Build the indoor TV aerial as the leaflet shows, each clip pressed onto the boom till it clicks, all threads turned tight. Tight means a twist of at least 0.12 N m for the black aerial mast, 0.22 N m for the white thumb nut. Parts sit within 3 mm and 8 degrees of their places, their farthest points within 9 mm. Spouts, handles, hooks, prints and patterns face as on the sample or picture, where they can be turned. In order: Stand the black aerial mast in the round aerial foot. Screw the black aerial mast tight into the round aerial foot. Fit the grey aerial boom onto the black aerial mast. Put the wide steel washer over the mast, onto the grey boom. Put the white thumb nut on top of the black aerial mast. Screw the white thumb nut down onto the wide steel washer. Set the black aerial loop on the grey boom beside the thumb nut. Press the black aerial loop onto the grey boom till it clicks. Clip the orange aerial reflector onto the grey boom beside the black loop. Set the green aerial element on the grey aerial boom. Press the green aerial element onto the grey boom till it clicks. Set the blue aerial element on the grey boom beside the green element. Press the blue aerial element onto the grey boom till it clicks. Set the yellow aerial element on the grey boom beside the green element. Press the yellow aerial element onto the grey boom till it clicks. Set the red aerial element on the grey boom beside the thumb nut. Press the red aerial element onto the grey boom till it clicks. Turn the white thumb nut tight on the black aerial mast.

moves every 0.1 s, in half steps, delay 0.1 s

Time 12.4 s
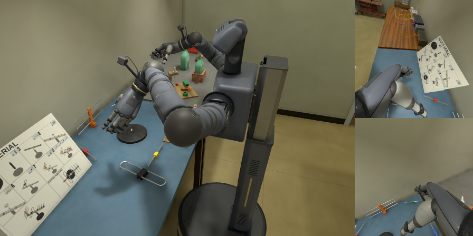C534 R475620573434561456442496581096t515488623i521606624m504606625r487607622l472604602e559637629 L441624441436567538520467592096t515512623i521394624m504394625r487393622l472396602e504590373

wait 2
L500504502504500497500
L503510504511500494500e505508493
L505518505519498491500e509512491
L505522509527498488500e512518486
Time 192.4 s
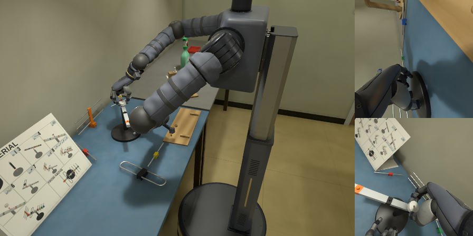C534 R433653514500600499400500492021t507527623i524559624m506567625r490542556l478541551e499586586 L448695515426567497505501400043t508491624i512408624m506456573r490460564l479461558e471619425

R497508507502516500500t517541480m500475488
hold
Rt519541480 Lt506503500
R497508505500506498500t520541481m493475488
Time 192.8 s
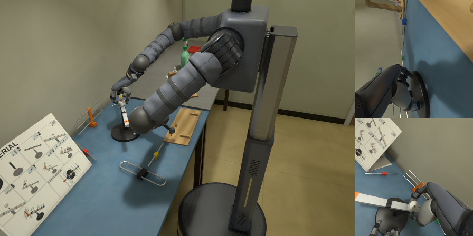C534 R433654514499600499400499503020t505528623i524559624m512567625r490543556l478542551e498587583 L448695515426567498505502400045t509492624i512408624m506456573r490460564l479461558e471619425

R497510505500530498500
R497510507500550498500t521541480m495474487
R502510502500538498500
Rt520541480i498488495m504474488
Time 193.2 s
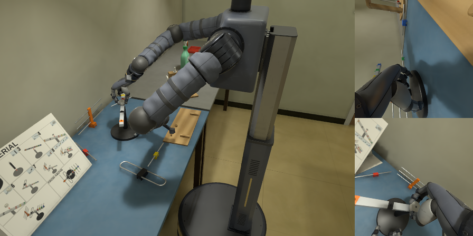C534 R432654515499600499403499524019t507528623i522556623m501569625r490543556l478542551e497589580 L448695515427568499504502400048t513495624i512406624m506456573r490460564l479461558e471620424

R504510499500506498500t512537481i498488495m504471486 Lt502497500i504510502
Rt497519490i498484493m503488496 Lt501496500
Ri498481492m502493500 Lm500500499
Rt497518490i498479492m501494500 Lt500498500i504505501
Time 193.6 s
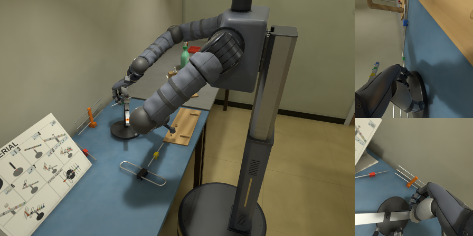C534 R433654516499600499404499527000t522551616i522557624m505548617r490543556l478542551e497590579 L448694515426568499505503400049t515496624i512407624m506456573r490460564l479461558e471620424

Rt499519489i498478491m500491497
Rt500520488i498477490m500490495
Rt500521488i495476490m499489494 Lm500500501
Rt500521487i496475489
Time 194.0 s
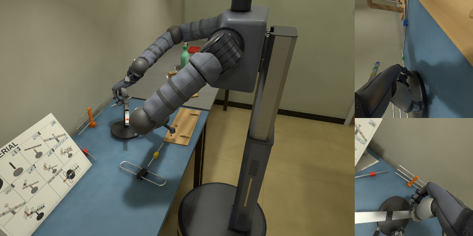C534 R433655515499600499404500528000t521552617i522557625m506547620r490543556l478542551e496591578 L448694515426568499505503400049t514496624i512406624m506456572r490460564l479461558e471620424

R495500497t500522487m498490495
R489502496t500523485i494474488m499490494
R487502496
R485502496t501523485m499491494
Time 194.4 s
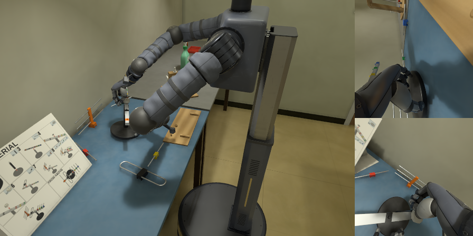C534 R432655515499600499404500528000t519552618i523557626m505544620r490543556l478542551e496591578 L448694515426568499505503400049t515496624i512407624m506456573r490460564l479461558e471620424

R485502496i494473488
R487500496t502524485m499491495
hold
Rt500518490i494478491m499494497r500501498l500501499
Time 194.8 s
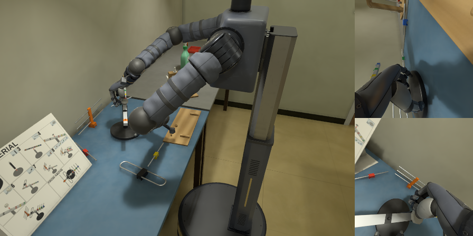C534 R429656515500600499404500528000t519552619i525556627m505542620r490543556l478542551e496591576 L448695515426568498505503400049t515496624i512406624m506456573r490460564l479461558e471620424

R498502500t499511493i495482493m500497498l500501498 L498502500500500500500
Rt498503498i496486496m500500501r500501498
Rt497496501i497492498m500504503r499501498l500501498 Lt500496500i502509501
Rt496491502i499494498m500507504r499501499l500501500 Lt500498501i501503501
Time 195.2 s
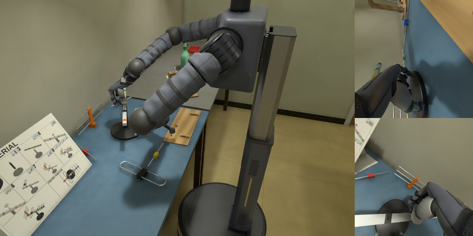C534 R429656515500600499404500528000t518550619i525555627m506541621r490544554l478543549e496591576 L448694516426568500505504400049t515496624i514408625m506456573r490460564l479461558e472620424

Rt496491502i499495499m500507504r500499502l501499503 L498504498
Rt497497500i498495498m500505502r500498505l501498504
R498502500t500515493i496488495m499496497r500498505l501497505 Lt501496500i502506501
R494502499t502528484i494480490m499489492l501499502 Lt501489500i502513501m500500499r500500499l500500499
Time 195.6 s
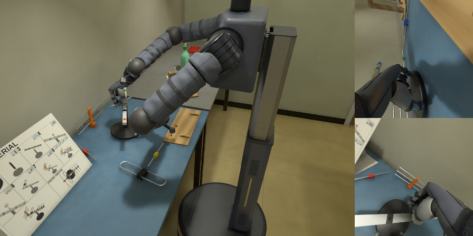C534 R429656515500600499404500528000t517546620i525552626m505544622r490542557l478542551e496591576 L448694516426568499505504400049t514496625i513408625m506456573r490460564l479461558e471620424

R492502499t503531481i493478489m499487491r500501500 Lt501484499i502518500m500500497r500500497l500499498
R490500500t504528483m500488492r500501498l500501499 Lt501484500i502519500
R490498500t505527483i495477488l500501498 L497502496t502486499i502518499m500500497r500500497l501499498
R490498500 L498496498t502495500i502508500m500500497r500499497l501499498
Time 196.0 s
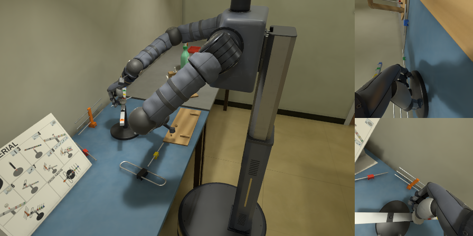C534 R427656515500600499404500528000t517552619i524552626m505543621r490543557l478541552e495591575 L448694516426568499504504400037t513488624i513416625m506456570r490460562l478460556e471620424

R490492500t504527483i493477488r500500499 L498492500t502501500i502500500l500500498
R492480499i493475488 L500490502m500500497l500500498
R496470501i493476488m499493495 L500486502t500506500i500494500m500500506r500501504l500501503
R498462500t504522485i494479490m499495497r500501498l500501499 L500484502t500510500i500490500l500501503
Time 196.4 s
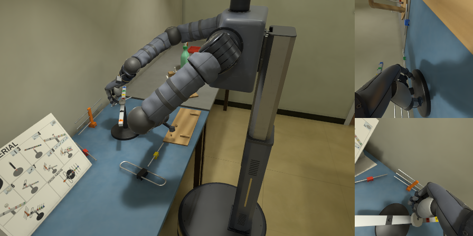C534 R425653515500600499404500528000t516553619i524551626m505539619r490543556l478542551e495590574 L448692516427568499505503400033t515486624i516420625m506456567r490459559l479460554e471619424

R498460500t502515490i496485493m499498499l500501498 L500480502
R498464500t501508495i497489496m499501502r500501498 L498474500i500494500r500500502l500500502
R498476500t499500498i498495498m499505504r500501498l500501498 L496478501m500500501r500500502
R500488500t497493502i498501501m499508506r500501498 Ll500500502
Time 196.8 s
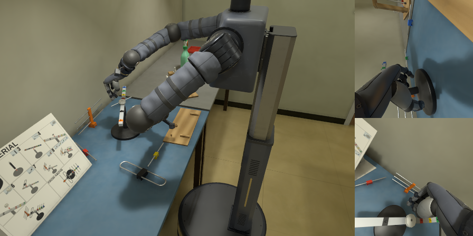C534 R424645515499600499404500528000t516553619i527548625m505540620r490544554l478543549e494587575 L447687516426568498505503400047t515495624i515411625m506456574r490460564l478461558e470617423

Rt498491503i499501501m499509506r500500501l501499501e498492500 Lr500500502
Rr500499503l501498504
Rt497492502r500498505l501498505 Ll501500501
Ri500499500r500498504
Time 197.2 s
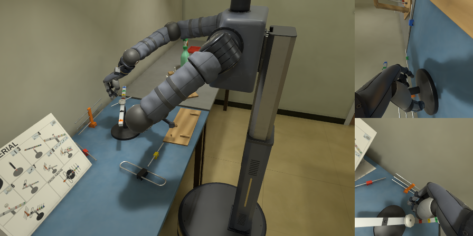C534 R424645515500600499404500528000t516551619i526551626m505540621r490543556l478542551e494585575 L447687516426568498505503400047t515496624i515411625m506457574r491460566l478461559e469617423

Rt496491502i501500500r500499503l501499503
hold
R504498501r500500501
Ri500501500
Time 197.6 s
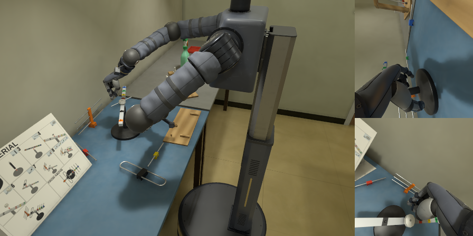C534 R424645515500600499404500528000t516550618i527550626m505540620r490542560l479540554e494585575 L447687516426568498505503400047t515496624i515411625m506457574r491460566l479461560e469617423

Rt496492502r500500501
Ri500502501
Rt495492502i501502501
Rt495492502i502506502m498507505
Rt495489503i502512503m498504502
